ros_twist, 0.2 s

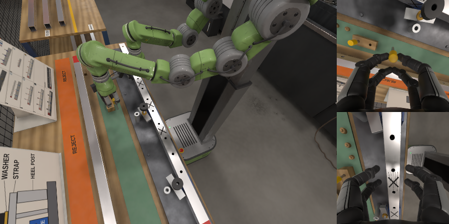R 393 -178 99, 0 -1 -100, -100 0 0, 55, tips 19 -36 146, 18 35 146, -18 35 146, -18 -36 146. L 574 9 152, -2 1 -100, -29 96 2, 14, tips 18 15 147, 18 -15 146, -18 -6 146, -18 4 146. Base. Camera 560 504 752, -29 -48 -83, -91 41 8

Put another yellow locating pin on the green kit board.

right_twist: {linear: {x: 0.001, y: -0.002, z: -0.001}, angular: {x: 0.00, y: 0.00, z: 0.00}}
right_gripper: {position: 0.056}
right_thumb: {thumb_x: 0.000, thumb_y: 0.000, thumb_z: 0.000}
right_index: {index_x: 0.000, index_y: 0.000, index_z: 0.000}
right_middle: {middle_x: 0.000, middle_y: 0.000, middle_z: 0.000}
right_ring: {ring_x: 0.000, ring_y: 0.000, ring_z: 0.000}
left_twist: {linear: {x: 0.095, y: -0.202, z: -0.073}, angular: {x: 0.01, y: -0.04, z: 1.04}}
left_gripper: {position: 0.000}
left_thumb: {thumb_x: 0.000, thumb_y: 0.000, thumb_z: 0.000}
left_index: {index_x: 0.000, index_y: 0.000, index_z: 0.000}
left_middle: {middle_x: 0.000, middle_y: 0.000, middle_z: 0.000}
left_ring: {ring_x: 0.000, ring_y: 0.000, ring_z: 0.000}
cmd_vel: {linear: {x: 0.000, y: 0.000}, angular: {z: 0.00}}
